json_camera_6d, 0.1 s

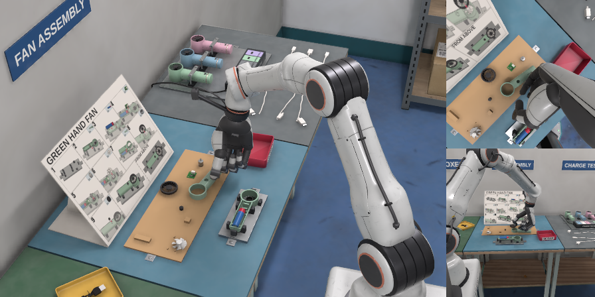R -24 88 1703, -23 97 -7, 5 9 100, 6, tips 25 47 155, 25 87 156, 9 62 105, -14 57 94, -30 56 85. Base. Camera 2018, -2 -77 -64
{"arm": {"position": [-0.024, 0.088, 1.703], "rotation": [-0.972, -0.225, 0.067, 0.048, 0.087, 0.995], "gripper": 0.006, "thumb": [0.025, 0.047, 0.155], "index": [0.025, 0.087, 0.156], "middle": [0.009, 0.062, 0.105], "ring": [-0.014, 0.057, 0.094], "little": [-0.030, 0.056, 0.085]}, "base": [0.000, 0.000, 0.000]}

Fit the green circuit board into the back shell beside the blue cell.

{"arm": {"position": [-0.031, 0.081, 1.711], "rotation": [-0.969, -0.145, -0.198, -0.198, -0.019, 0.980], "gripper": 0.006, "thumb": [0.025, 0.048, 0.155], "index": [0.025, 0.087, 0.156], "middle": [0.009, 0.062, 0.105], "ring": [-0.014, 0.057, 0.094], "little": [-0.030, 0.056, 0.084]}, "base": [0.000, 0.000, 0.000]}
